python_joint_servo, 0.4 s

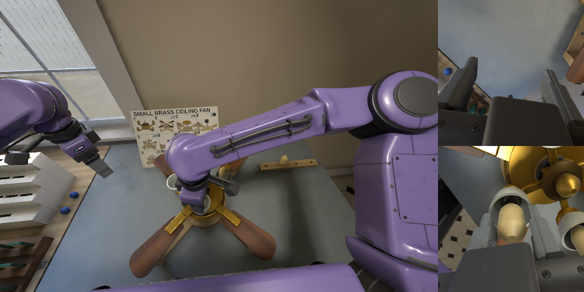R joints 125 15 80 119 -34 -88 45, 299 34 253, 0 0 -100, 97 -22 0, 44. L joints 138 76 64 117 -25 -128 43, 410 330 311, 0 0 -100, -70 -72 0, 81. Torso joints 759. Base. Camera 128 -7 673, 66 -6 -75, -9 -100 0
right.servo_j([2.188, 0.267, 1.388, 2.072, -0.587, -1.543, 0.782])
right.gripper.move(0.044)
left.servo_j([2.400, 1.323, 1.109, 2.044, -0.442, -2.239, 0.744])
left.gripper.move(0.081)
torso.move(0.759)
base.move(0.000, 0.000, 0.000)

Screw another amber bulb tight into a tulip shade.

right.servo_j([1.925, 0.290, 1.574, 2.068, -0.653, -1.812, -0.079])
left.servo_j([2.401, 1.323, 1.109, 2.044, -0.440, -2.241, 0.745])
